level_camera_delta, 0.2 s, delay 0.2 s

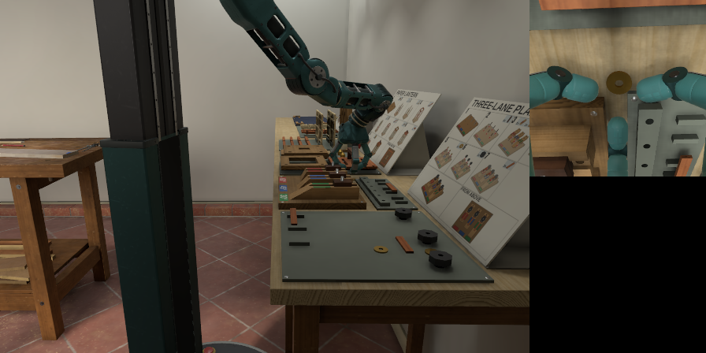R 274 299 1139, 0 100 0, 83 0 -56, 36, tips 0 -26 136, 22 13 137, -23 13 136. Base. Camera 321, 0 26 96, 100 1 0

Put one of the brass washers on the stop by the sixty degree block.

R500507500500500500501t500500500i500500500m500501500 B500500500
